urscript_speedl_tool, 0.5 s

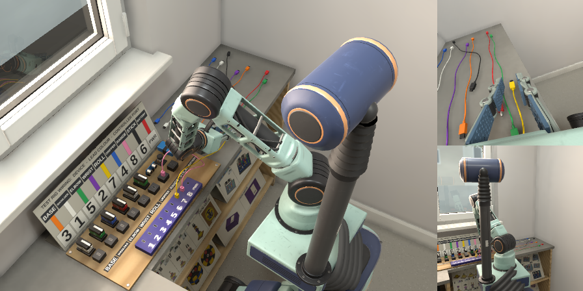R 34 1144 1102, 51 50 70, 81 0 -59, 29. Base. Camera 1187, 0 74 67, 100 0 0

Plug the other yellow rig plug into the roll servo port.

speedl(in_tool([-0.004, 0.000, 0.006, 0.01, 0.00, -0.02]), a=5)
rq_move(201)
set_base([0.000, 0.000, 0.000])
